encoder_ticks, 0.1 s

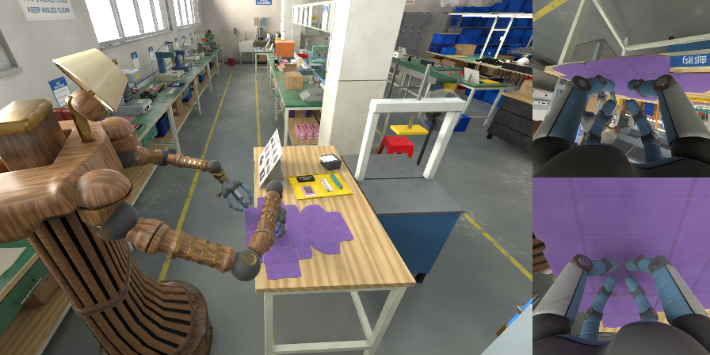R joints 31 65 -81 92 64 -99 118, 709 -95 35, 0 -1 -100, 49 -87 1, 30, tips 0 -25 179, 24 0 179, 0 24 179, -25 0 179. L joints 74 61 -102 127 61 -50 -32, 622 122 83, 43 -61 -67, 8 76 -64, 40, tips 0 30 179, 30 0 179, 0 -30 179, -29 0 179. Torso joints 283. Base. Camera 299 -991 1019, 32 78 -54, 93 -38 0
2406,2785,1122,3098,2781,924,3389,30,0,-25,179,24,0,179,0,24,179,-25,0,179,2894,2743,884,3492,2741,1482,1681,40,0,30,179,30,0,179,0,-30,179,-29,0,179,283,0,0,2048

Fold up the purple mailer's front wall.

2405,2772,1111,3088,2770,941,3383,30,0,-26,179,25,0,179,0,25,179,-24,0,179,2973,2682,784,3527,2640,1557,1626,40,0,31,179,29,0,179,0,-29,179,-29,0,179,283,0,0,2048
